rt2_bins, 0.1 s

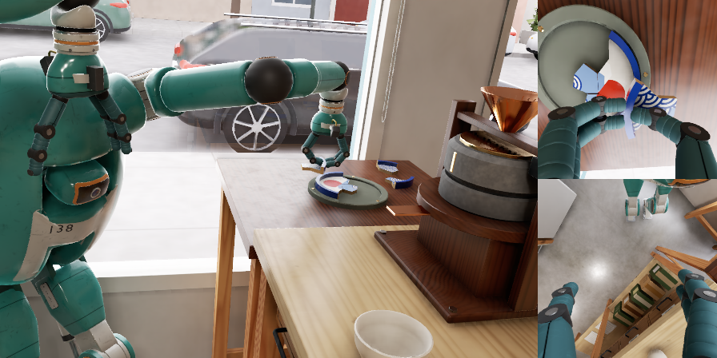R 345 -140 246, 0 0 -100, 0 100 0, 126, tips 0 -75 146, 12 74 147, -12 74 147. L 388 561 66, -1 4 -100, -79 -61 -1, 4, tips 0 12 129, 12 -9 130, -12 -9 130. Base. Camera 973 -603 513, -51 78 -36, 82 57 9

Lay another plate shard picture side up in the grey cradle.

0 128 128 128 128 128 128 0 128 128 128 128 128 128 128 128 128 136 143 128 129 126 166 255 128 128 128 128 128 128 128 128 128 128 128 128
